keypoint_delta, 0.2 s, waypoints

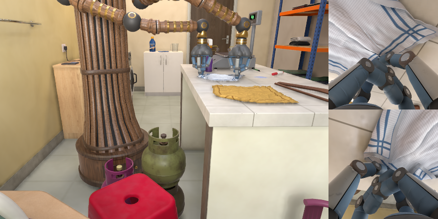R 233 225 1407, 2 100 -8, -45 -7 -89, 0, tips 0 -3 173, -26 0 110, 0 11 178, 17 0 142. L 431 225 1315, -3 100 -6, 45 7 89, 0, tips 0 3 174, -26 0 110, 0 -11 178, 17 0 142. Camera 1072, 0 31 95, 100 0 0

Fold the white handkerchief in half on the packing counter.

R499500500500501501500501501t500504498i500500503m500492495r506500492 L500501501501499501501499501t500497498i500500503m500508496r506500491
